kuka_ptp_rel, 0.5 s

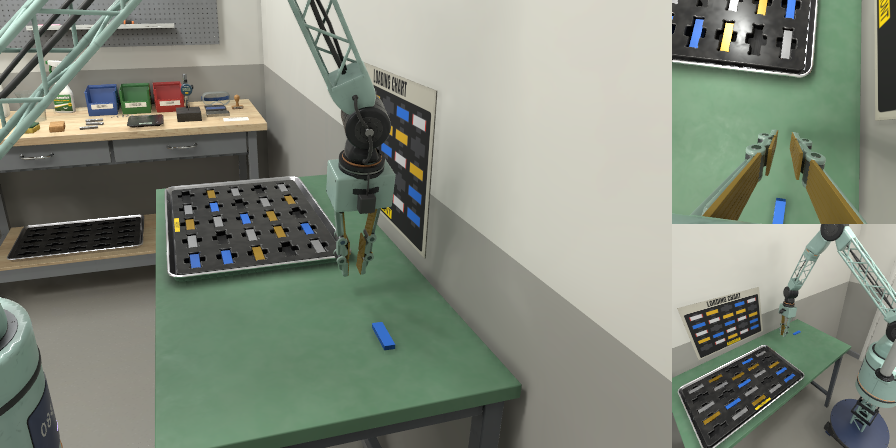R joints -15 41 111 27 26 -98, 728 254 83, 1 21 -98, 100 -3 0, 26. Torso joints 227. Base. Camera 380 -812 651, 26 88 -39, 96 -28 0

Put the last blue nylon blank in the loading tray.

PTP_REL {A1 14.98, A2 1.35, A3 2.96, A4 24.20, A5 7.84, A6 -35.97}
